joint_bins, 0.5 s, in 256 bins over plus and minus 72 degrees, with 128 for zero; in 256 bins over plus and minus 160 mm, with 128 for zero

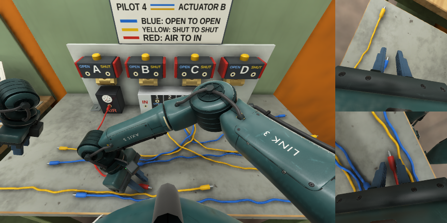R joints 87 -22 -114 76 -76 95 21, 285 84 16, -13 -48 -87, -97 25 0, 23. L joints 119 75 -128 117 -106 102 -38, 355 456 123, -12 49 -86, 98 22 -1, 23. Torso joints 356. Base. Head 0 42. Camera 113 0 490, 74 0 -67, 0 -100 0

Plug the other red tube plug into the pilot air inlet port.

129 128 129 129 129 129 129 0 128 128 128 128 128 128 128 54 128 128 128 128 128 128
